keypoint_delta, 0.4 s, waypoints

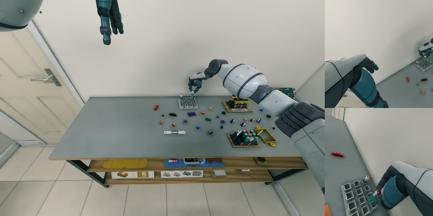R 238 524 734, 0 100 0, -65 0 76, 2, tips 21 42 152, 25 75 155, 8 54 83. L -168 94 465, 0 100 0, 2 0 -100, 119, tips 21 14 152, 30 -130 154, 6 -130 154. Base. Camera 646, 0 70 72, 100 0 0

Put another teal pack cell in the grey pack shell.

R552478415493500502503499498t502514496i502485495m500501496 L500499499501499500501499500 B500500500
